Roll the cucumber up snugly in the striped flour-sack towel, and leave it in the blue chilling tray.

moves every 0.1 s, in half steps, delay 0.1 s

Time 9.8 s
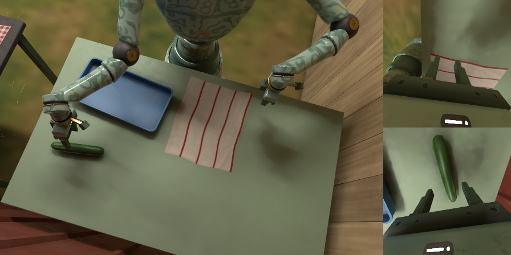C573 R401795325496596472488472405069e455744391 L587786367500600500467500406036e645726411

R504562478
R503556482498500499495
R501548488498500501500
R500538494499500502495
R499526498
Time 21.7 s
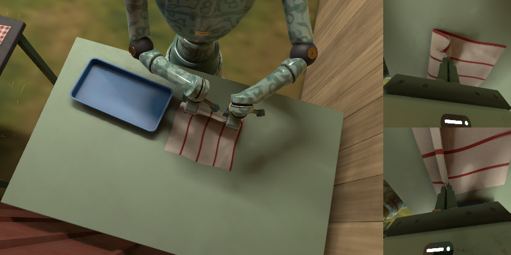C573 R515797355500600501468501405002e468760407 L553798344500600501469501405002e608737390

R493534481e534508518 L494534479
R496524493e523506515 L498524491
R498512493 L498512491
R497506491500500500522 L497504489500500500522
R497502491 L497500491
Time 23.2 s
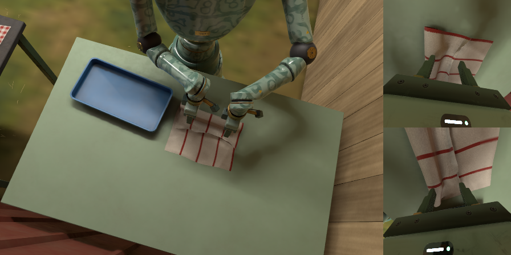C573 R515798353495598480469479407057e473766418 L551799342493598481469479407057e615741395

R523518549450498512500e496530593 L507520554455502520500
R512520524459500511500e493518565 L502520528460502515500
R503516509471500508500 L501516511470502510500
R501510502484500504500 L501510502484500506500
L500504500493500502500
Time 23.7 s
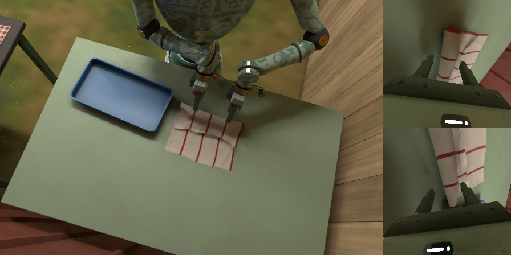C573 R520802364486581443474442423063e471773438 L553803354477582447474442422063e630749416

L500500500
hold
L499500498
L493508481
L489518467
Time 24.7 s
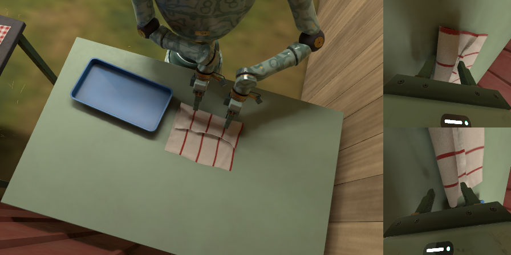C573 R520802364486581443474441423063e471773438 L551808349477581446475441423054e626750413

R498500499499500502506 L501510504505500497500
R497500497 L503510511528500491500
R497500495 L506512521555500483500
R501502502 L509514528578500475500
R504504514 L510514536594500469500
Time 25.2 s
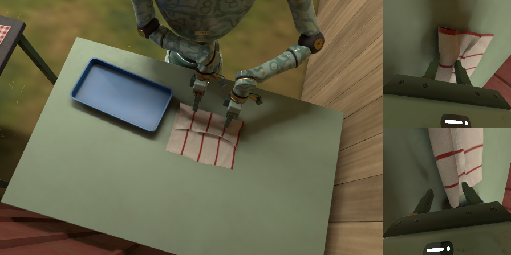C573 R520802364486580442475441424069e471773438 L551807350481589460472456415038e624748408

R507508519 L510508536597502468500
R506512516501500498492 L510504536593502469500
R505514510 L508500529578500475500
R502516507 L505500524563500479500
R503516505500498500493 L505498518549500483500
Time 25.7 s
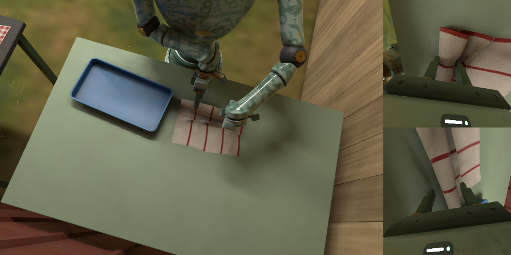C573 R521805367486581443474441423061e471774441 L554808357506593537471537412038e599738388

R503514505 L504492514530500490500
R503512505500500500481 L503486509511502497523
R503514505
L501496502500500500500
hold
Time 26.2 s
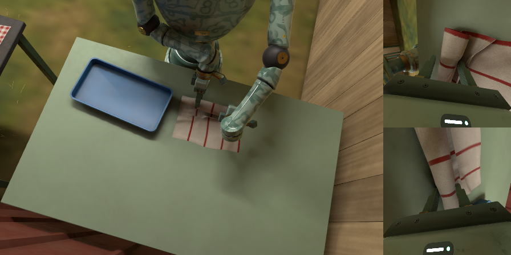C573 R522807368486580442475440424039e471774442 L555806360514581557474559423061e585736385

R499506502506500500495 L500500500498500501508
R499508504522500496500e502496480 L501498496482500505500
R499508504539500489500e506494466 L501496496464500510500
R499508504553500484500e510490453 L501496496449500516500
R500508506566500482500e513484435 L501496498437500521500
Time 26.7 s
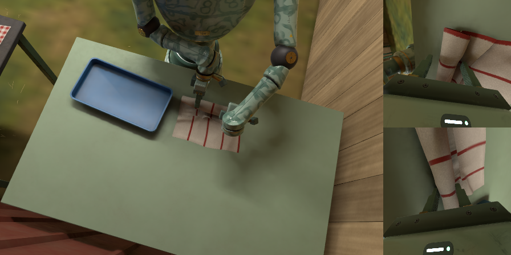C573 R522808368491590457471456415039e472772436 L555806360509590542472542414069e602738388

R500506508575498478500e511476420 L499496498429502523500
R502504509585498475500 L499500498422502525500
R500504508591500473500 L499506498417502528500
R500502508588502472500e529454417 L497510495417502528492
R502502507576502475500e532452428 L495510490426502524500
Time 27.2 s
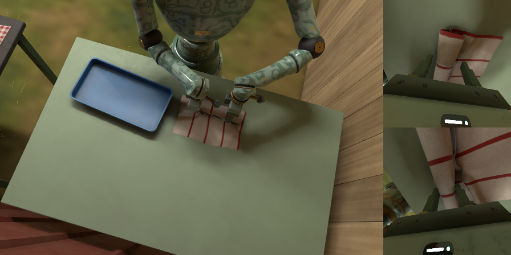C573 R522808369511598518469520407039e475766418 L555806359489598481469479407069e624744405

R503496509556500481500 L495510496447502518492
R502488509526500491500 L497512503474500509500
R500486506505500497522 L499510504491500502481
hold
R502496501501498498500
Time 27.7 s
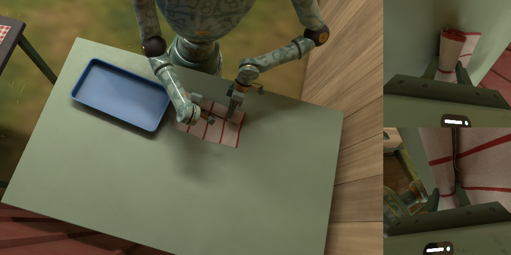C573 R522806371523581553473558423041e478758407 L554808359477581446474441423040e631750419

hold
R499500498486500504508 L501504498514500496500
R498498493461500513500 L501504498539498489500
R497498495438498519500 L500504500564498479500
R499494498422498525500 L499500504581500474500
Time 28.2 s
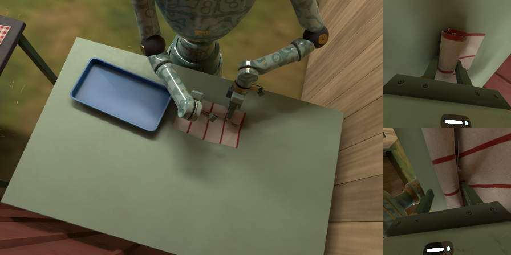C573 R522806370519588543472547416069e477761410 L554809358480588456473452417040e629749415

R498496499417500528500e498544598 L500496508585502473500
R501502498417500526500 L498492508585502473500
R501508496422500523492e492528591 L497490503580500476500
R501508496434500520500e482518568 L498490501566500480500
R499508496447500516500e483512549 L498492501551500484500
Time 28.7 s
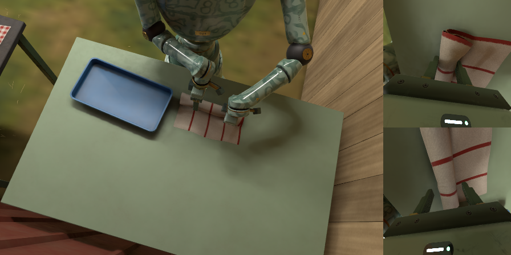C573 R522805369496596472470473409064e476772435 L555809360504596528470528409040e606740391

R501508496456500514493e488508540 L499494502544500486500
R501508498470500510500 L501490502530500490500
R501512504486500504481 L501486504511500497522
R501512504 L503488503
L504494501500500500500
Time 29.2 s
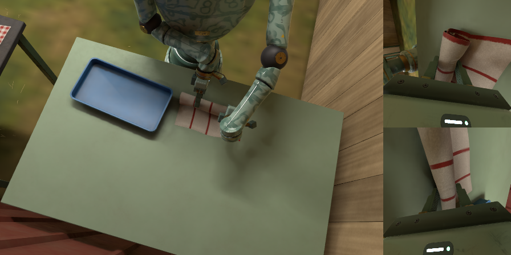C573 R522807368486580442474440424040e473774444 L554807360514581557475559423045e584736385

hold
L500500500500500500507
R499510502518500497500 L501500498486500504500
R499510504538500490500 L499498496468500509500
R501510504552498486500e514492454 L501496496454500514500
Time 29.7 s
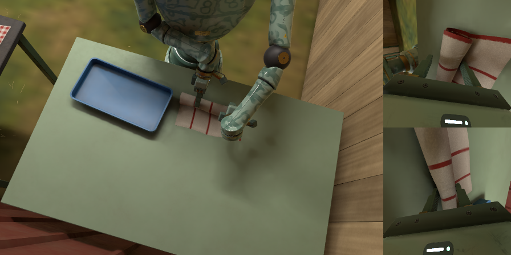C573 R522807368487581443474442423040e473774444 L555806360513583554474556421069e588736385

R500510506566498482500e512486433 L501496496442500518500
R500510508575500478500e510478415 L501496498431500523500
R501508511585500475500e507470404 L499498498424500525500
R501506511590498472500e503460397 L499504498417502528500
R500502508590500470500e509452398 L497510495415502527493
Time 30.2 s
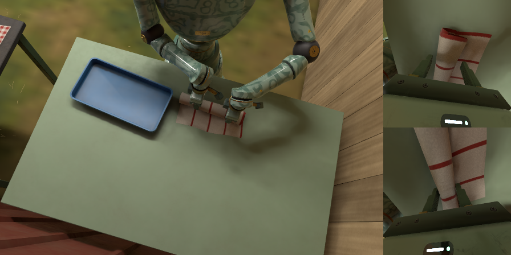C573 R522808369503600496468497405040e476769426 L555806359496600502469501405069e618742398

R502500507581500474500e521450414 L496510493422502525500
R504496507565500477500 L493510494437502521493
R503490509535500487500 L496510501466502511500
R502486509512500495521 L499510504489502503481
R503488505
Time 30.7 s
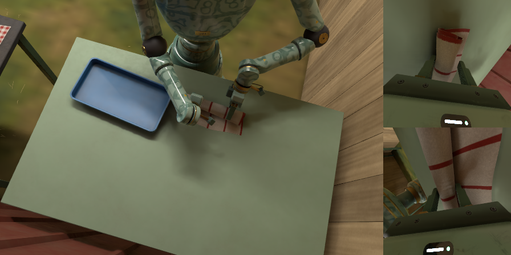C573 R522807370522582553473558423041e478758407 L554808358477581446474442423042e631750419

R502494501
hold
R501498498493500502508 L500504500507498498500
R499496496468500509500 L500506500530498490500
R497498495443498517500 L499506502558498482500
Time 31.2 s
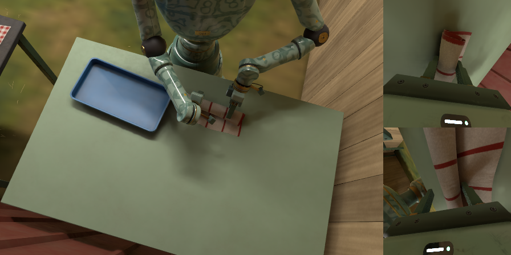C573 R522805370522582552473557422069e478759407 L554808359477582447474443422041e631750419

R499494498426498524500 L499502504576500476500
R498496499417500528500e495544594 L500498506586502471500
R501500498417500526500 L500494506585502473500
R501506496422500525500e495530594 L498494506580500476500
R501506496431500523492e486522577 L496494505571500477500
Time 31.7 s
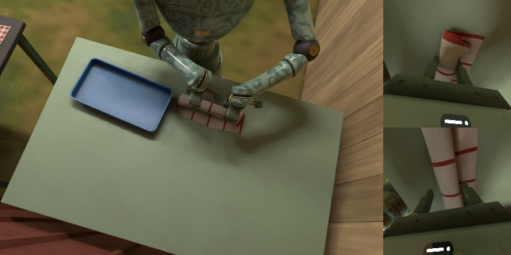C573 R521805369500599484469484406069e476771434 L555809359500599516469516406041e608741392

R501506496443500517500 L497494503556500481500
R499508496454500514500 L499494502546498486500
R501510498466498511493 L501492502534498489500
R501512502481498507500 L503488505
R501512504495500503482e493502502 L503486503504500499521
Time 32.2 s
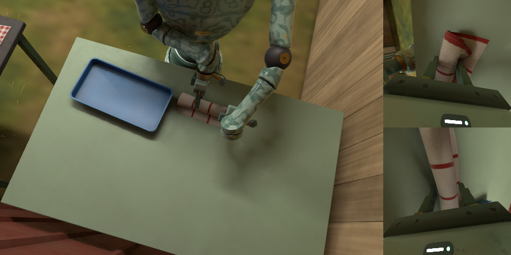C573 R522807368487582445474443422054e474774444 L554808360513582556474557422041e585736385

hold
R499508502
hold
R499506502502500501494 L499500502
hold
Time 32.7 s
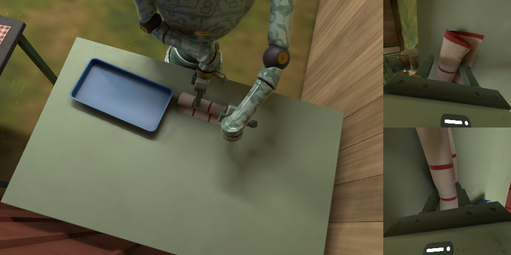C573 R522807368486580442475440424041e473774445 L555806360513581557475559423062e585736385

hold
hold
R498508501523500494500 L501498496480500505507
R499508502541500487500 L502496494461500511500
R501508504555500483500e513490450 L506494495449500516500
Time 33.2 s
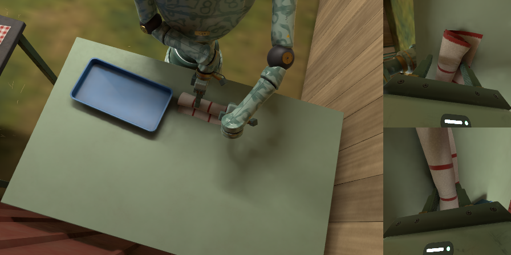C573 R522807368489585448473448419041e473774444 L555806360512586549473550418069e590736385

R500510508568500481500e511484426 L503496497440500520500
R500508508580498478500e510476411 L501496496429500523500
R501508511586498475500e506468402 L501502496422502525500
R501508511590500472500e503458397 L501508496417502528500
R500504508588500472500e512452403 L497510495417502528493
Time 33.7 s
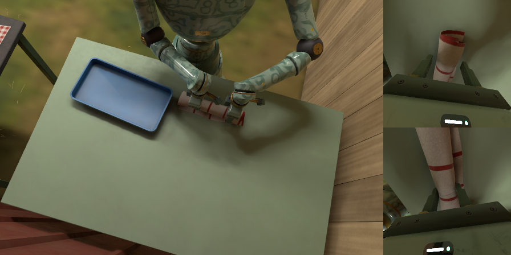C573 R522808369508599509468511406041e476769425 L556806359492599489469487406069e619742399

R500500506578500475500e522448417 L494508492426502524500
R502494507554500480500 L495508496447502516487
R503488509526500489500 L497512503474502509500
R504486507507500496521 L501510504491500502482
hold
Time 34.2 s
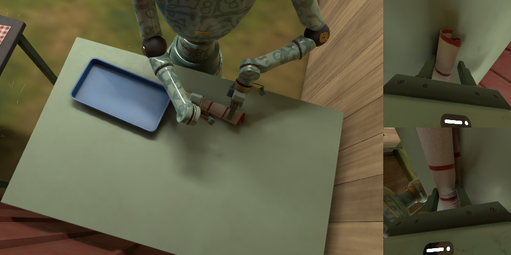C573 R522807370522582553474558423042e478758407 L555808358476581446474441423042e632750419

L499504498500500500500
R500500500
R499498498489500503508 L499504498509500498500
R497494495468500509500 L498504499521500494500
R499494498447498516500 L500504500535498487500
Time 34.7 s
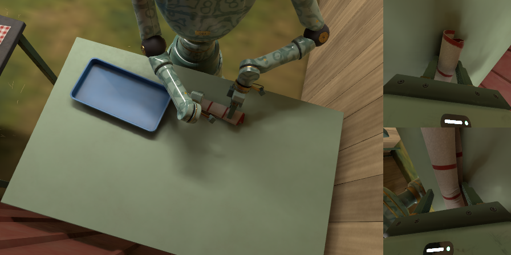C573 R522806370520587545472549417069e477761410 L555809358478585452473447419041e631750418

R500488500431498523500 L499502502544500484500
R501494502422500525500e495542588 L499498504551500484500
R505504504419500526500 L499496504553500484500
R506510502424500524500e499530596 L499496504550500486500
R505510497436500519500e491520574 L499496504541500487500
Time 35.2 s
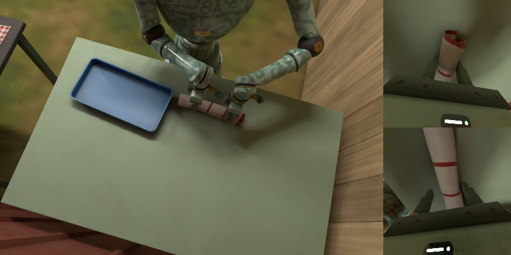C573 R522805370500599485469486406069e476770429 L555809359491599488469486406041e623746405

R503510497457500512500 L499494502530500490500
R502506499479500506500 L499494502
L499494502504500499518
L501496502
hold
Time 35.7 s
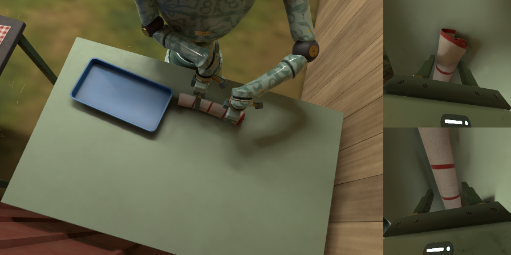C573 R523806369492591459471459414069e475773440 L555808359497600506469505405059e616743397

hold
hold
hold
hold
hold
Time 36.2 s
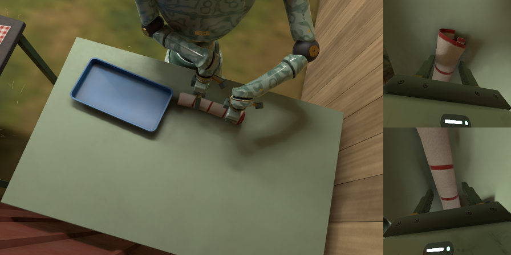C573 R523807369492591460471459414069e475773440 L555808359497600506469505405059e616743397

hold
L504482499498500499500
R502498501 L514462496
R518498495501500502500e505496476 L542456477498500501500
R533500489e509490455 L561464462
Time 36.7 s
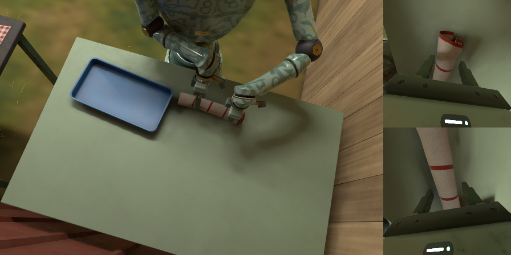C573 R524806369491591460471459413069e476772438 L559802357497600505469504405059e620739397

R524500488e497490453 L549478469
Re482492461
R504500499499500502500e485492464 L507496496498500499540
R530500490501502504500e521484464 L540484478498500501540
R552502480503502505497e547478460 L571474463498500501540
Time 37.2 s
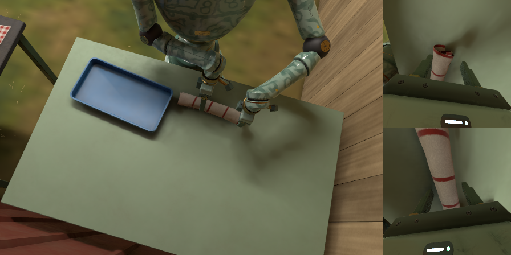C573 R530807367489591460472459413069e476769427 L569798351496600504469503405098e625736398

R549508481501502502500e543480469 L562478466498500501512
R529512488499502502489e523486480 L532488482
R511510497500500500500e509494490 L508494494
R504508501501500498480
hold
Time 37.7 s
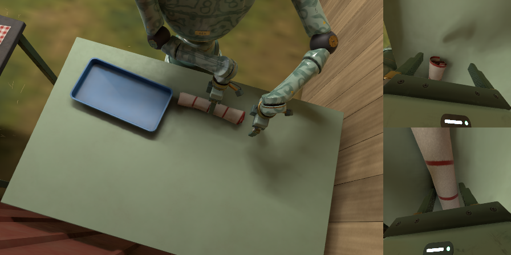C573 R537809364487591461471459413044e482766422 L577795346495600503469501405110e628733399

R499504502500500500500
hold
hold
hold
R499490502
R498470501
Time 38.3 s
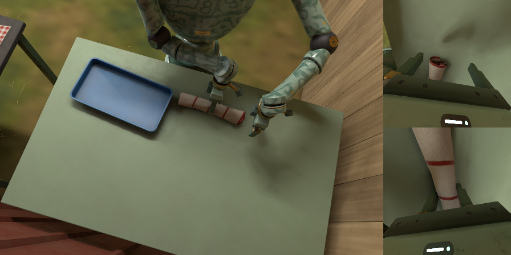C573 R537809364487591461471459414043e482766422 L578795346495600503469501405110e628733399

R498442499
R492422500e485482460
R468430503504500499500e461484455
R436450504509502498500e436490462
R402472507511504497500e408500479
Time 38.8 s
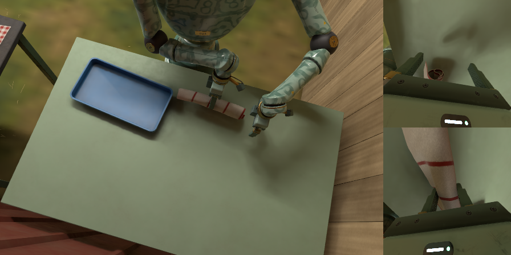C573 R535795364488592462471460413043e478764415 L578795346495600503469501405110e628733399

R377486507514504496500e388502496
R366494508516504494500e382502511
R364496508516504494500e387498521
R364496508516504496500e393494529
R366494508516504496500e400488535
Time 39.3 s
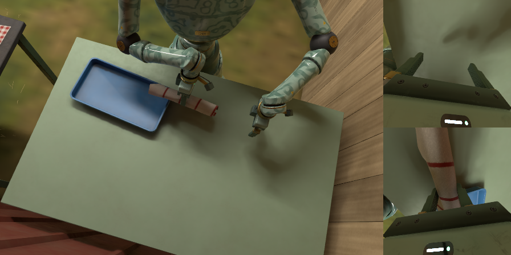C573 R500790366492597475466474409043e445764417 L577795346495600503469501405110e628733399

R366494508516504496500e407484541
R364494508516504496500e414482544
R363494505516504496500e426482547
R365492506516504496500e440486547
R369492507516504496500e454488543
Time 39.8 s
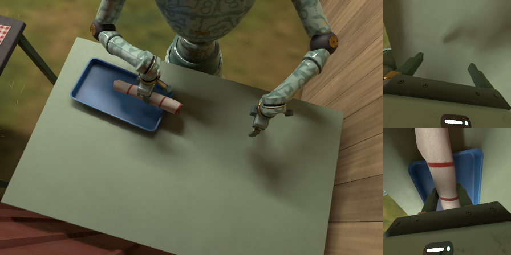C573 R465789368496599489463489408043e425760429 L577795346495600503469501405110e628733399

R372494508514504496500e460486536
R398494505511504497500e470488524
R434496505509502498500
R466498502
hold
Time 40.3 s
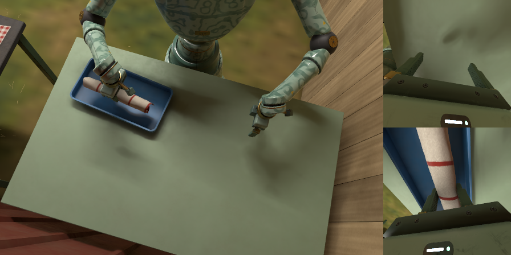C573 R440788370500600500461500408043e418757435 L577795346496600503469501405110e628733399

hold
hold
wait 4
R499514502
R501534502
R503550509e546536526
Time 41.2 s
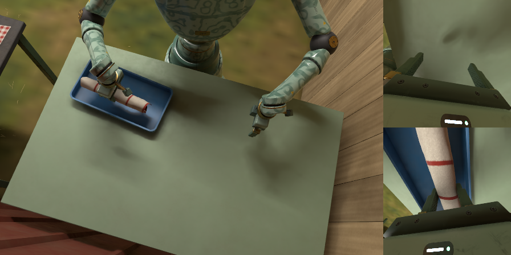C573 R439789370500600500460500408043e419758435 L577795346496600503469501405110e628733399

R509556517e554540537
R514552529498502501500e556538544
R516544538e549532548
R516534538
R513526533
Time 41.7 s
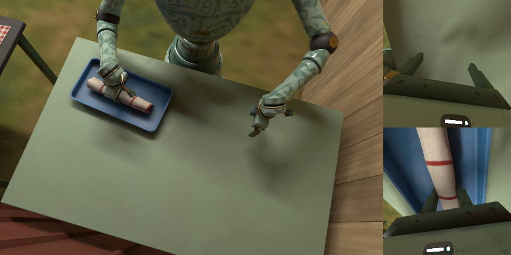C573 R442803375500600499460499408043e432767445 L577795346495600503469502405110e628734399

R510516522
R506510514
R504502507
R503500505502500499513
hold
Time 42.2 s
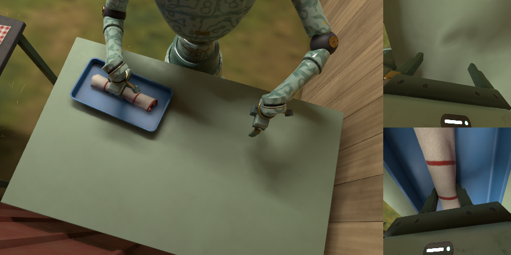C573 R444807380499600499460499408043e436769451 L578795346495600503469501405110e628733399

hold
hold
hold
hold
R500494500500500500505
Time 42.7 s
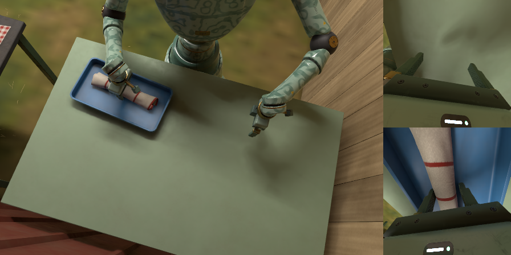C573 R444807381500600500460500408056e436769451 L578795346495600503469501405110e628734399

R498484499500500500511
R498464499
R498442499
R500422500
R499412502500500500540
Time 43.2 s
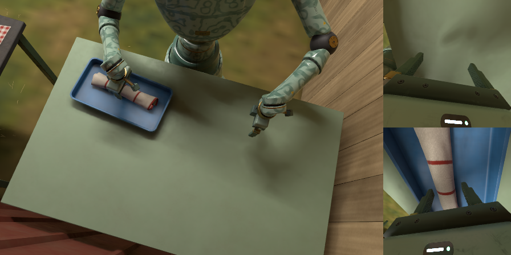C573 R444800380500600500460500408067e430767449 L578795346495600503469501405110e628734399

R501422504500500500540
R501446504502500499513
R501472502
hold
hold
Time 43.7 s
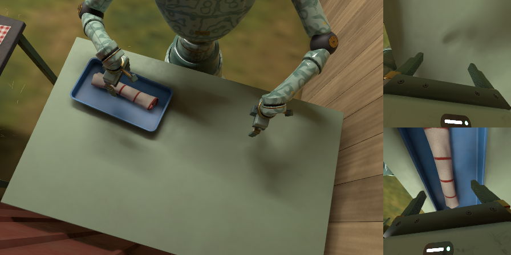C573 R444783381500600500460500408110e417758442 L577795346496600503469501405110e628734399

hold
hold
hold
hold
R499498502
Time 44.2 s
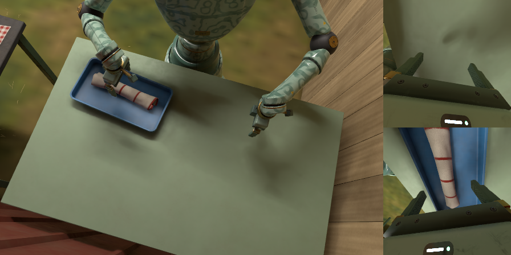C573 R444783381500600500460500408110e417758442 L577795346496600503469501405110e628734399

hold
hold
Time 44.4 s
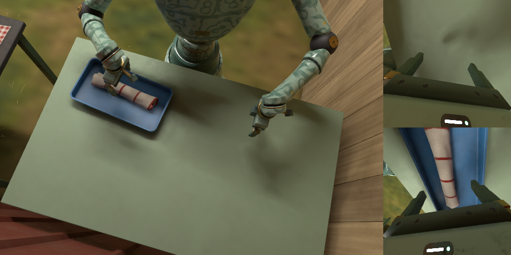C573 R444783381500600500460500408110e417758442 L577795346496600503469501405110e628734399

R500500500
done
